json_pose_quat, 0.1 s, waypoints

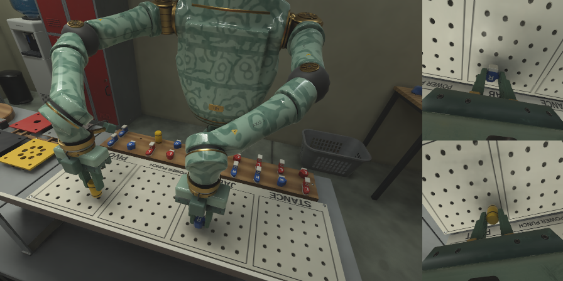R 568 -226 895, 0 1 -100, 1 100 1, 24. L 571 71 875, 0 0 -100, 1 100 0, 26. Base. Camera 862 136 1326, -80 -16 -58, -25 96 8
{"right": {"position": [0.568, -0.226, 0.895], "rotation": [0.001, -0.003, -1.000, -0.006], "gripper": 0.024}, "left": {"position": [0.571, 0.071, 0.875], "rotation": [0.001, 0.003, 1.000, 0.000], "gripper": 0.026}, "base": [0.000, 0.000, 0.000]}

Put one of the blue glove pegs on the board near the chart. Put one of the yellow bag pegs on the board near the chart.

{"right": {"position": [0.567, -0.227, 0.887], "rotation": [0.004, -0.006, -1.000, -0.008], "gripper": 0.000}, "left": {"position": [0.571, 0.073, 0.869], "rotation": [0.002, 0.002, 1.000, 0.000], "gripper": 0.000}, "base": [0.000, 0.000, -0.001]}
